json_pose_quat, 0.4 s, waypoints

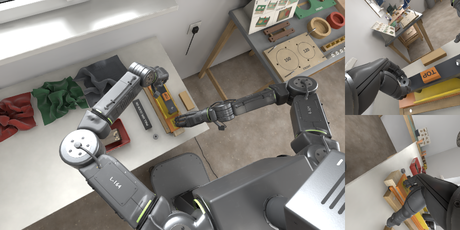R 371 -22 53, 38 8 -92, -12 99 3, 81, tips 12 -10 103, 18 91 103, 4 90 105, -11 90 102, -24 88 86. L 552 51 133, 0 0 -100, -38 93 0, 18, tips 13 -23 104, 18 -55 106, 3 -54 105, -10 -48 102, -23 -49 92. Base. Camera 244 231 866, 20 -23 -95, -36 -92 15
{"right": {"position": [0.371, -0.022, 0.053], "rotation": [0.198, -0.058, 0.978, 0.029], "gripper": 0.081, "thumb": [0.012, -0.010, 0.103], "index": [0.018, 0.091, 0.103], "middle": [0.004, 0.090, 0.105], "ring": [-0.011, 0.090, 0.102], "little": [-0.024, 0.088, 0.086]}, "left": {"position": [0.552, 0.051, 0.133], "rotation": [0.002, 0.191, -0.982, 0.000], "gripper": 0.018, "thumb": [0.013, -0.023, 0.104], "index": [0.018, -0.055, 0.106], "middle": [0.003, -0.054, 0.105], "ring": [-0.010, -0.048, 0.102], "little": [-0.023, -0.049, 0.092]}, "base": [0.000, 0.000, 0.000]}

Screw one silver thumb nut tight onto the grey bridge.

{"right": {"position": [0.371, -0.022, 0.046], "rotation": [0.198, -0.063, 0.978, 0.013], "thumb": [0.012, -0.011, 0.104], "index": [0.026, 0.090, 0.103], "little": [-0.024, 0.087, 0.086]}, "left": {"position": [0.554, 0.050, 0.132], "rotation": [0.003, 0.191, -0.982, 0.000], "gripper": 0.003, "thumb": [0.015, -0.035, 0.101], "index": [0.017, -0.044, 0.103], "middle": [0.004, -0.052, 0.104], "ring": [-0.010, -0.049, 0.102]}}
